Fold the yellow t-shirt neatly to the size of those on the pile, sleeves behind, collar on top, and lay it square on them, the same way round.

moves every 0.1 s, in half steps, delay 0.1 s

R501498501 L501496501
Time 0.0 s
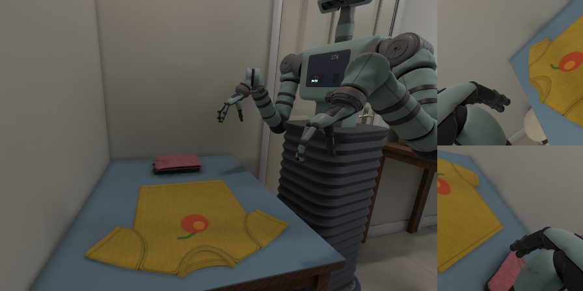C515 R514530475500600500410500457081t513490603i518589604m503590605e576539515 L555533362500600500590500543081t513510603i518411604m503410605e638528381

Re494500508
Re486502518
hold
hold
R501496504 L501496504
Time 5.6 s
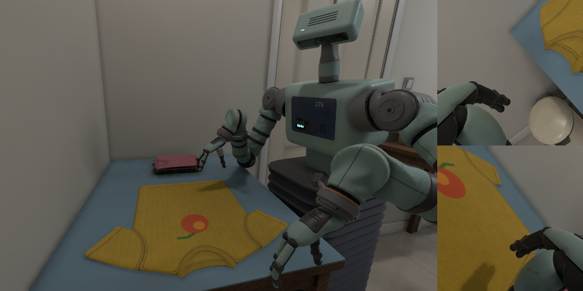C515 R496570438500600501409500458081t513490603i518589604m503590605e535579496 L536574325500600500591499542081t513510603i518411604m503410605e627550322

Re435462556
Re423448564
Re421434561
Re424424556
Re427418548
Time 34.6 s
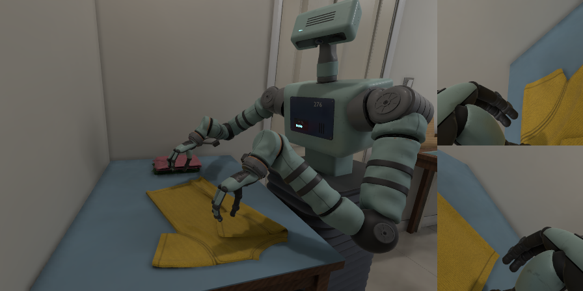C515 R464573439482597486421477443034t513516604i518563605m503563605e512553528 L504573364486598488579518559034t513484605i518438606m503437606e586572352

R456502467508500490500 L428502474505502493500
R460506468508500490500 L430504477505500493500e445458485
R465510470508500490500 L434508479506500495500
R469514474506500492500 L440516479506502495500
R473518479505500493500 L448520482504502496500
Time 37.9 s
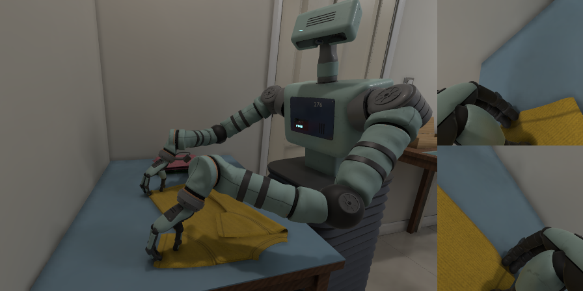C515 R446590426500600499419500441029t512517604i518559605m503559605e501552504 L474590352499600500581501559028t513481605i518440605m503441605e565557350

Ri500495500m500496500 Lm500504501
Rt500505500i500495500m500495500 Lt500495500i500506500m500505500
Rt500505500i500495500m500495500 Lt500495500i500506500m500506500
Rt500505500i500495500m500496500 Lt500495500i500506500m500506500
Rt500506500i500494500m500495500 Lt500494500i500506500m500505500
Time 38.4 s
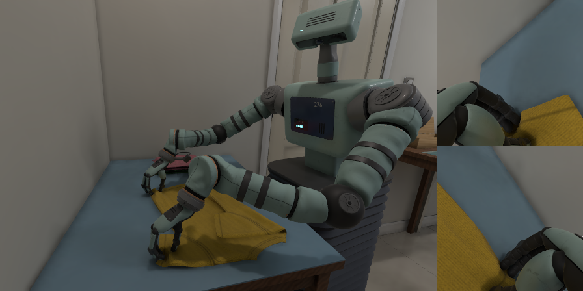C515 R446590426500600499419500441020t512521605i518553606m503553605e501552504 L474590352499600500581501559017t513477605i518447606m503447605e565557350

Rt500506500i500494500m500496500 Lt500494500i500506500m500506500
Rt501506500i500494500m500496501 Lt500493500i500507500m500506500
Rt501507499i500493499m500496500 Lt500493499i500507499m500506500
Rt501507500i500493499m500495500 Lt500492499i500508498m500506499
Rt500507500i500494499m500495500 Lt500492499m500506499
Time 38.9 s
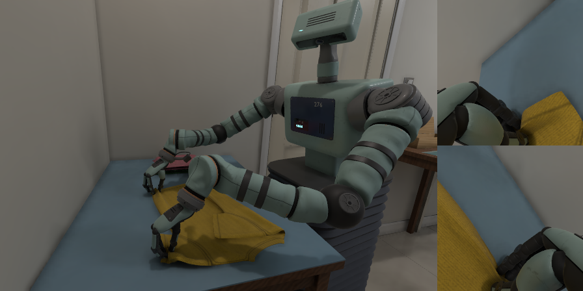C515 R446590426500600499419500441006t512527605i518544606m503546605e501552504 L474590352499600500581501559001t513470605i518456606m503456606e565557350

Rt500501499i500495498m500495500 Lt500497499m500505500
Rt500501499m500495500 Lt501484494i498510496m500504498
Rt501511497i499495498m500498499 Lt503471487i497519491m501509495
Rt502525492i498489495m501495497 Lt505462479i496525486m501511493
Rt504536484i497482490m501492494 Lt505462479
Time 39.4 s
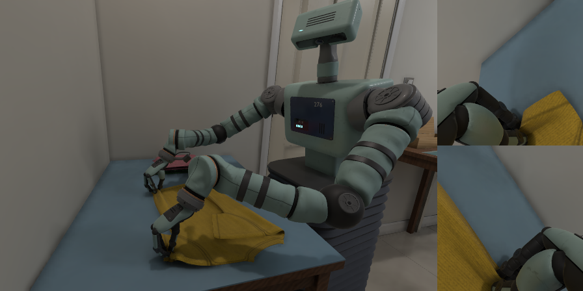C515 R446590426500600499419500441001t512526605i518539604m503541605e501552504 L473590352500600500581500559000t513469605i518457606m503460605e565557350

Rt505538480i497479487m501490493
hold
Ri497477487
Rt506536480
hold
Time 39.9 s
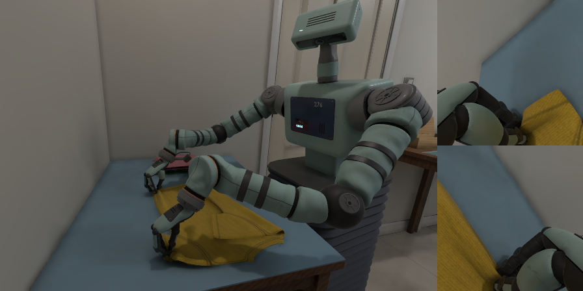C515 R446590426500600499419500441000t511530605i518541605m503541605e501552504 L474590352500600500581500559000t513468605i519457606m504461604e565557350

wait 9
R501500501 L506496503
R501498501499500501500 L510488505499500501500
R503494503498500504500 L512480508496500504500
R506490503497500506500 L517474509496500504500e507502493
R507488505497500506500 L519470512497500506500
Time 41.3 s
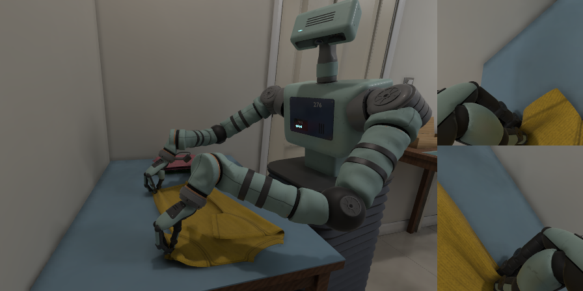C515 R446590426499600499419498441000t511530605i518540605m503541604e502552505 L475588353498600498581502559000t513468605i519457606m504461604e567558350

R507488505497500506500 L519470515497500506500
R506486503495500507500 L521470514497500506500
R506486503494500505500 L522470515495500507500
R507488505494500505500 L523468517495500507500
R510488505494500508500 L526468517494500505500
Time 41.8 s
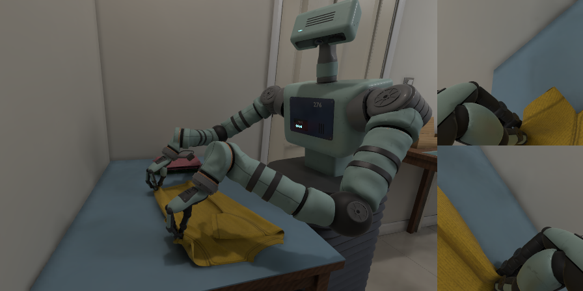C515 R447587427493600494419491442000t511530605i518540605m503541604e504553509 L480580357492599494581510558000t513468605i519457606m504461604e571561350

R510486505494500508500 L527468518493500507500
R508486506494500508500 L529468520494500508500
R508488506495500510500 L530472521494500508500
R510490505492500510500 L530474521494500508500e513510502
R511490506492500510500 L533476521494500508500
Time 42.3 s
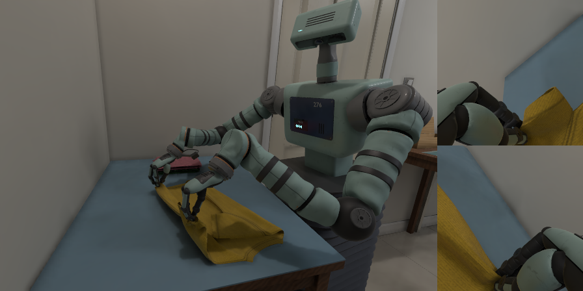C515 R448584428485598489420482442000t511530605i518540605m503541604e506554513 L487572362485598489580519557000t513468605i519457606m504461604e574565351

R511490506492500510500 L533480521492500510500
R511492506492500510500 L533486524492500510500
R511494506494500511500 L532488523492500510500
R508496506494502511500 L533494521494500508500
R510498505492502510500 L533498521494500508500
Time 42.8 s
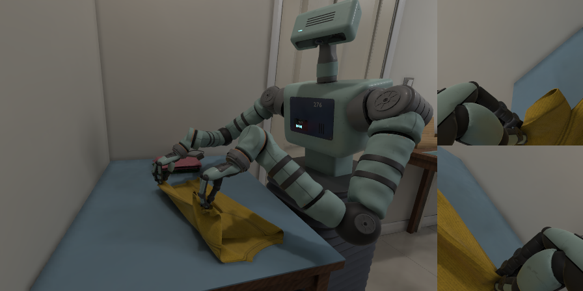C515 R451582430475595482423469444000t511531605i518540605m503541604e511558518 L496567369475595482577531556000t513468605i519457606m504461604e580570354

R513498505492500510500i497478487 L533504524492500510500e524510497
R511498506492500510500 L533508521492500510500
R511500506492500510500 L532512520492500510500
R511500506494500511500 L530516521495500510500
R511502506495500510500 L530518521495500510500
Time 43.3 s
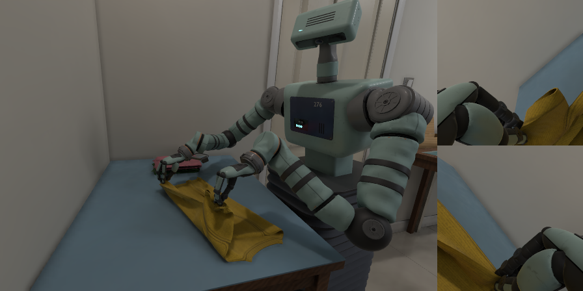C515 R453582431468591476425460447000t511531605i518539605m503541604e516561521 L504569374467591476574541553000t513468605i519457606m504461604e586573354

R511504506494500508500 L529522520494500508500
R508504506494500508500 L527524518494500508500e523504493
R508504506494500508500 L526522517495500507500e520502492
R510504505495500507500 L525522515494500505500e519504497
R508504503495500507500 L523524514494500505500e519504497
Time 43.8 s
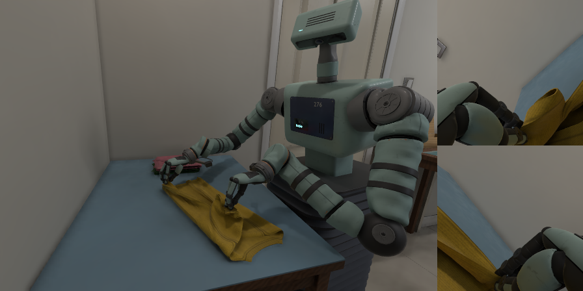C515 R455584432460587471429451449000t511531605i518539605m503541604e522565523 L511576379460587471570549551000t513468605i519457606m504461604e594575353

R507504505495500507500 L521522514497500506500
R506504503495500507500 L519520512497500506500
R506504503497500506500 L518520511497500506500
R507504502497500506500 L515518511498500504500
R507504502 L514516509497500503500
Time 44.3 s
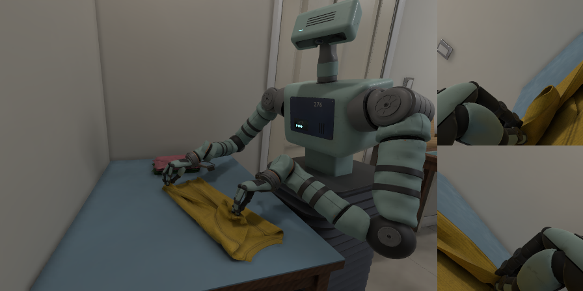C515 R456586433455583468432445451000t511531605i518539605m503541605e527568524 L516582383455583468568555549000t513468605i519457606m504461604e599576353

R504502502497500503500 L511512506497500503500
R501500501 L507506502
hold
hold
R503496500
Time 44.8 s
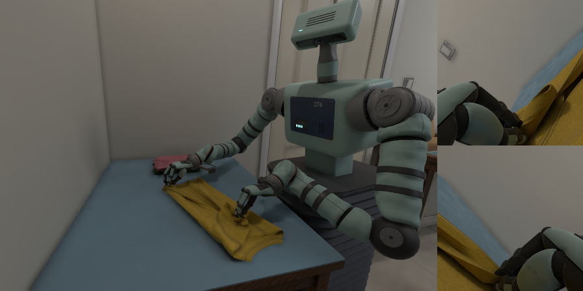C515 R456587434454582466434442452000t511531605i518539605m503541605e529569524 L518585384454582466567557548000t513468605i519457606m504461604e601577353

hold
Rt505529486i498484491m501494496 Lt503470484i497520490m500505496
Rt503509496i500502499m501507500 Lt501491495i499502498m499491500
Rt502488500i500520501m500517501 Lt499513499i499485500m499478501
Rt502482501i500523501m500520501 Lt499519500i499480500
Rt502479500i499523499m501518500 Lt500522500i499478499m500485501
Rt501489500i500511499m501509500 Lt500512500i500488499m500491500
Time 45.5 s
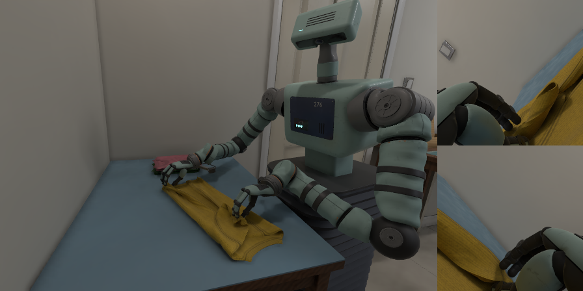C515 R456587434454582466434442452025t512520605i518558606m503558605e529569524 L518585384454582466567557548024t513479605i518442606m503442605e601577353

Rt500496500i500503500 Lt500503500i500497499
Lm500497500
hold
Rt500498500
hold
L500496500
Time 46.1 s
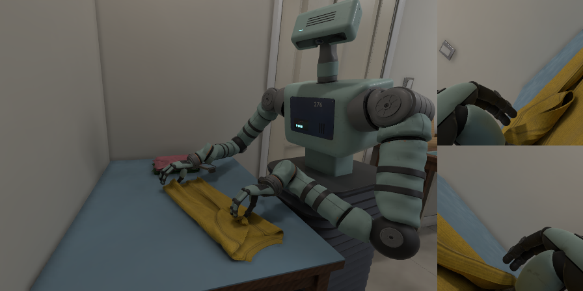C515 R457587434454582466434442452036t513515604i518564606m504564605e529569524 L518585384454582466567557548037t513486605i518436605m503436605e601577353

R501496499 L500494500
R501494499 L503494500
R503492500t500498500 L503492500
R504492502t500498500 L503492500
R506492503t500499500 L504492502
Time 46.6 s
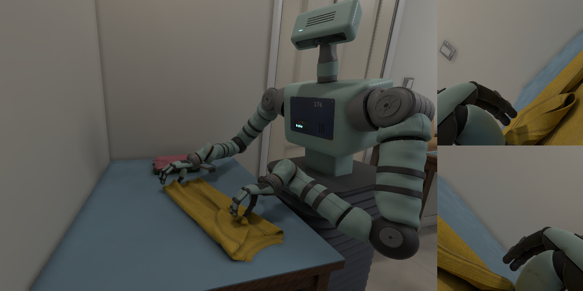C515 R457586434454582466434442452038t513514604i518564606m504564605e529569524 L518585384454582466567557548037t513485605i518436605m503436605e601577353

R506492503t500501500 L506494503
R506492503 L506494503
R507492505 L506492503
R510492505501500499500 L506492503
R511492506 L507492505501500499500
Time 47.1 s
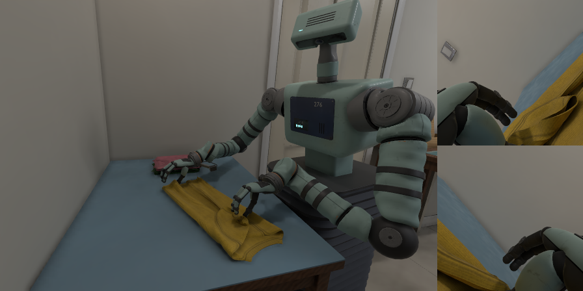C515 R458585435454582466434442452038t513514604i518564606m504564605e530568525 L518583385454582466567557548037t513485605i518436605m503436605e601577354

R511490506503500497500 L508488503503500497500e496500501
R511486506504500496500 L508486503503500497500
R511484506503500494500 L508484503503500494500
R512480508503500494500e484482512 L510482505505500493500
R511476506506500492500 L508478506506500492500
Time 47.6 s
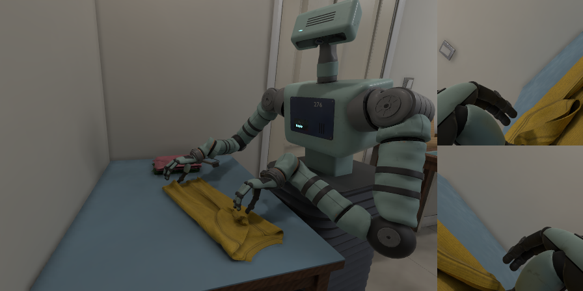C515 R460582436457584468432446451037t513514604i518564606m504564605e529567528 L520581386456584468568554549037t513485605i518436605m503436605e601578355

R508474506508500490500 L507474505508500490500
R507472505508500490500 L506470503508500490500
R506472503508500490500 L504470502508500490500
R504478502506500492500 L503480500505500493500
hold
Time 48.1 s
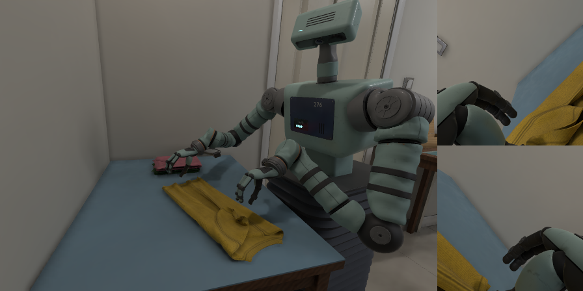C515 R462576438464589474427455448037t513514604i518564606m504564605e522561530 L522574387464590475573544552037t513485605i518436605m503436605e600580363

hold
hold
hold
Le488494487
L503496500e467478457
Le449462438
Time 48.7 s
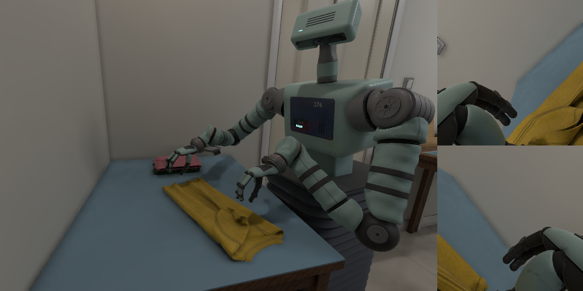C515 R463575438466590475426457447037t513514604i518564606m504564605e521560530 L522574387465590475573543553037t513485605i518436605m503436605e599580362

Le444452435
Le443450444
Le446448452
Le448448458
L499496499503500497500t500504500i500496500m500496500e459454470
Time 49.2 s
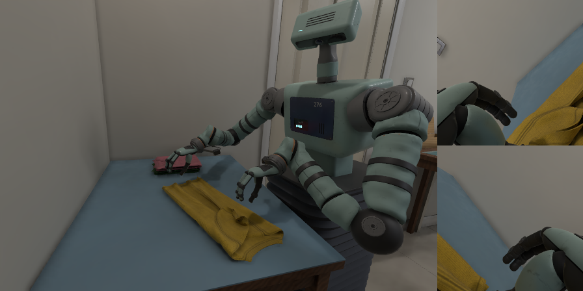C515 R463575438466590475426457447037t513514604i518564606m504564605e521560530 L522573387465590475573543552037t513485605i518436605m503436605e584568346

L496496496505500493500t500510500i500490500m500490500e478474485
L493496493508500490500t500514500i500486500m500486500
L489498491510500488500
L489498491509500486500
L491500490511500485500
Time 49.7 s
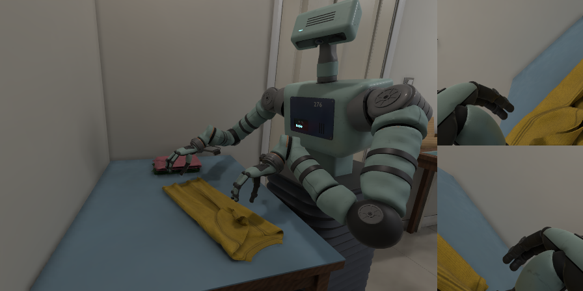C515 R463575438466590475426457447037t513514604i518564606m504564605e521560530 L520573386471593479576535554062t513497605i518423605m503423605e578560341

L491504490512500484500
L491508490512500484500
L492512491512500484500
L495514494512500484500e494482484
L496516496512500484500e494484487
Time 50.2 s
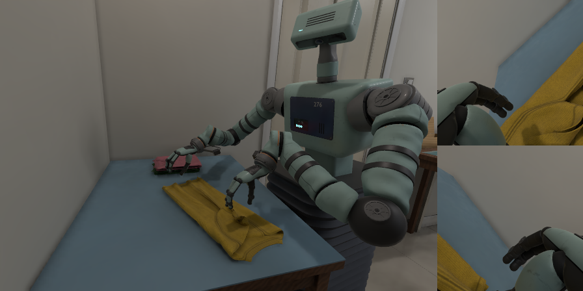C515 R463575438466590475426457447037t513514604i518564606m504564605e521560530 L517577383488599491580515558066t513500605i518421605m503421605e576556338

L499516496512500484500e498488491
L500516497512500484500e500492494
L501514499512500486500e500496494
L503514500512500486500
L501512499511500485500
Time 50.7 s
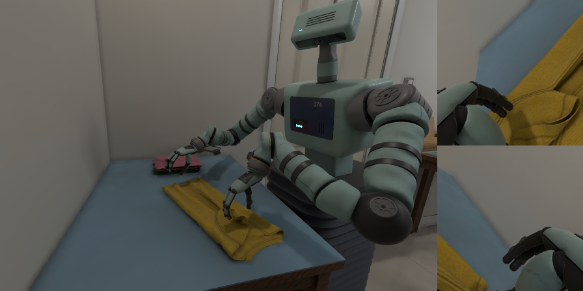C515 R463575438466590475426457447037t513514604i518564606m504564605e521560530 L517582383502600501581498558066t513500605i518421605m503421605e576555336

L501510499509500486500
L503510500508500490500
L506508503506500492500
L511504506
L515500511
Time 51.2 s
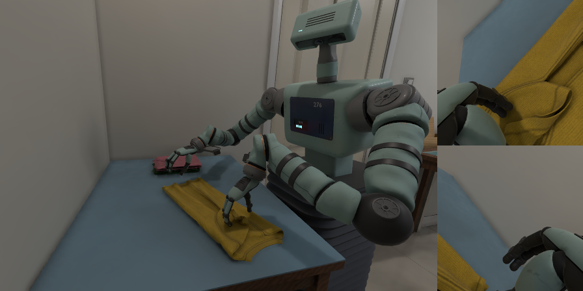C515 R463575438466590475426457447037t513514604i518564606m504564605e521560530 L518586383514598510580483558066t513500605i518421605m503421605e577555336

L521498514
L525498515
L525498515
L523498517
L523498517
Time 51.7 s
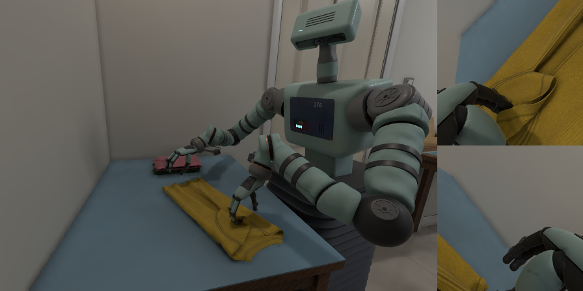C515 R463575438466590475426457447037t513514604i518564606m504564605e521560530 L523586387514599510580483558066t513500605i518421605m503421605e577556336

L522496515
L523496514
L525496515
L523498517
L522498515e492490497
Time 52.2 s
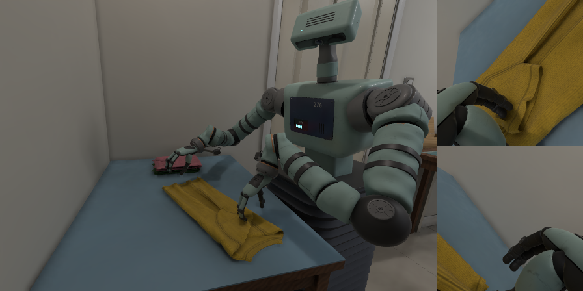C515 R463575438466590475426457447037t513514604i518564606m504564605e521560530 L529586391514599510580483558066t513500605i518421605m503421605e577556337

L523496514e486482494
L522494515e483480494
L522490515e480478496
L519484512e475470493
L516480512e466456490
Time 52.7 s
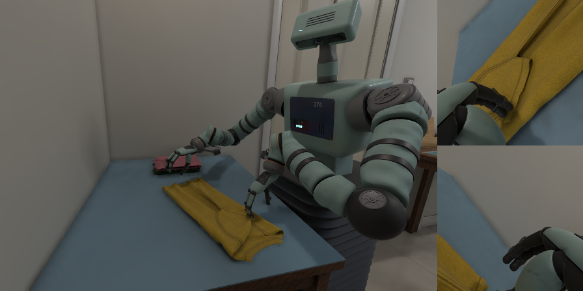C515 R463575438466590475426457447037t513514604i518564606m504564605e521560530 L534585395514599510580483558066t513500605i518421605m503421605e573551336

L514472509e459442491
L508462506e450414489
L504458502e443382487
L500456497e458392490
L497462497e479430495
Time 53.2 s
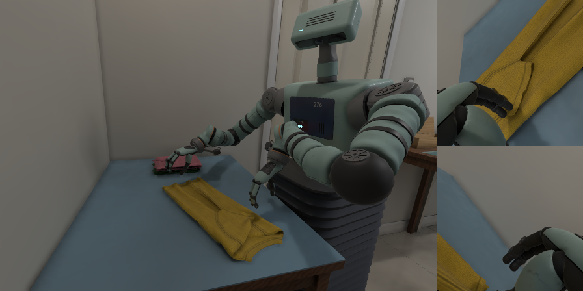C515 R463575438466590475426457447037t513514604i518564606m504564605e521560530 L537578397514599510580483558066t513500605i518421605m503421605e560530333

L499478499e493468498
R504496499
L503498500
hold
hold
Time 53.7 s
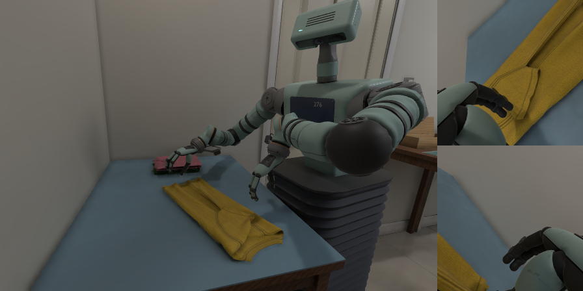C515 R463575438466590475426457447037t513514604i518564606m504564605e522560530 L536573397514598510580483558066t513500605i518421605m503421605e557520333

R499492499503492500500 L497496508501506501500t500499500i500503500m500502500
R497490497504484499500 L489492518501512501500t500494500i500509500m500507500
R496490498507480499500 L485492522500514503500t500489500i500513500m500512500
R494488497507480499500 L482492525500516503500t500489500i500511500m500512500
R496488496507478499500 L480492529500520503500t500490500i500506500m500505500
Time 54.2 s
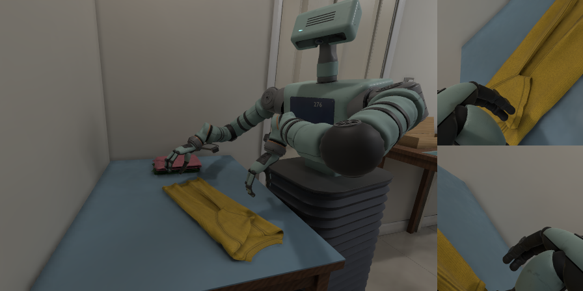C515 R462574438469592475433460437037t513514604i518564606m504564605e518555532 L533572401514599509585484550050t513493605i518431605m503430605e556522334

R497488494507476499500 L477492532500522503500t500497500i500503500m500504500
R496488493507476499500 L474490534501524504500t500497500e495530518
R496486493509474498500 L470490535501526504500i500502500e496536520
R495488491509474498500 L467492538501528504500t501489498i500508499m500504499
R493490490509474498500 L467492541501530504500t500498500i500501500m500501500
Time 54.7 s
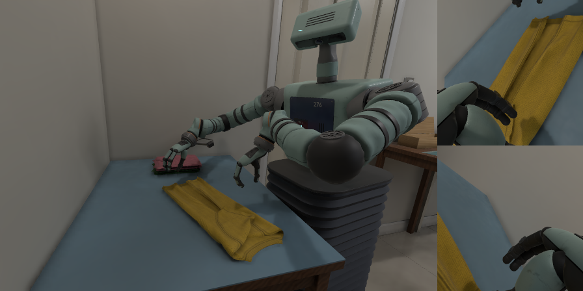C515 R460572436476594476450467420037t513514604i518564606m504564605e509542534 L525570410513599506595486529038t513486605i517436605m503435605e553527340

R496494490509472498500 L466492542501530504500t500501500i500498500
R498498489509472498500 L463494542503532506500
R499502490509472498500 L461494544501534507500m500499500
R500506492509472498500 L460496545501534507500
R502508493509472498500 L457496545503534506500
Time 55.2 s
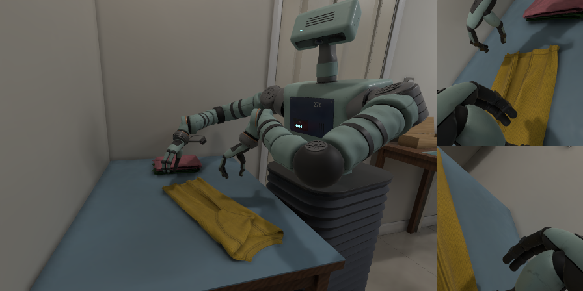C515 R459572433485596478472475407037t513514604i518564606m504564605e502531531 L514569422511599502599489499036t513485605i518436605m503436605e550534348

R500510494510470499500 L457498545503534506500
R500510494510470499500 L457500545503534506500
R503510494510472499500 L458502543503534506500
R504510496510472499500 L459502541503534506500
R503508497509472498500 L459504541503532506500
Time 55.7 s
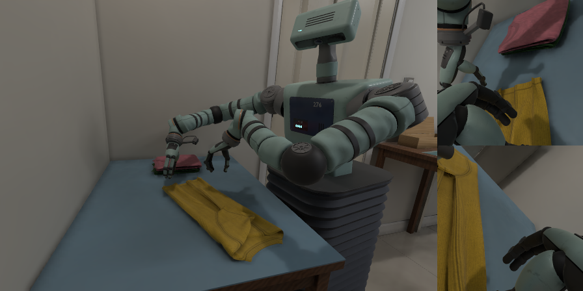C515 R459576432491598484498484401037t513514604i518564606m504564605e498531525 L501570435507600501594493467037t513485605i518436605m503436605e547537357

R502508496509472498500 L461508538501530507500
R502508496509472498500 L463512537500530506500
R503510497510474499500 L466514534501530504500
R503508497510476499500 L470516530503528503500
R501508499509476498500 L475520526501524504500
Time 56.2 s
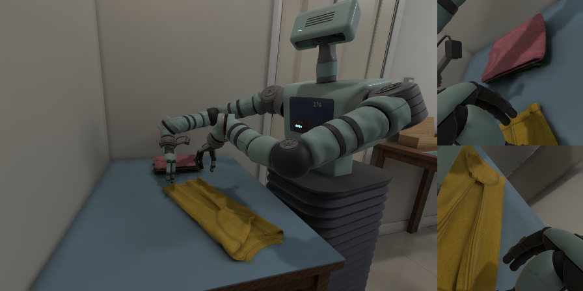C515 R459580432497600491524492403037t513514604i518564606m504564605e495532517 L490574445504600499581497441037t513485605i518436605m503436605e544537367

R501508499507478499500 L479522522501522504500
R503508497508480500500 L485524516501520504500
R503506497508480500500 L491526511501518504500
R503506500507480499500 L496524504501516504500
R503504497506482497500 L499520501501512501500
